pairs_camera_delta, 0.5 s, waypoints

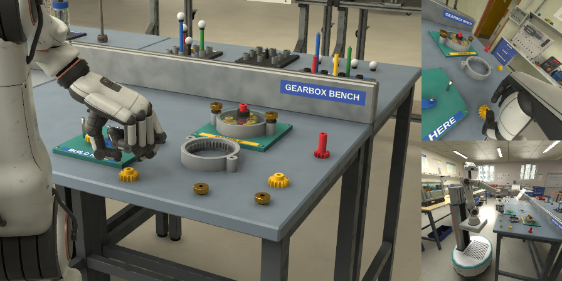R -160 43 1263, 5 93 37, 100 -1 -10, 11, tips 25 43 154, 25 90 157, 9 62 105, -14 57 94, -30 56 84. Base. Camera 536, 0 -93 -36

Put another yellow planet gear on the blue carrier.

position x=+0 y=+26 z=+9 grip=+1 thumb thumb_x=+0 thumb_y=+0 thumb_z=+0 index index_x=+0 index_y=+0 index_z=+0 middle middle_x=+0 middle_y=+0 middle_z=+0 ring ring_x=+0 ring_y=+0 ring_z=+0 little little_x=+0 little_y=+0 little_z=+0 | base forward=+0 left=+0 turn_left=+0.0
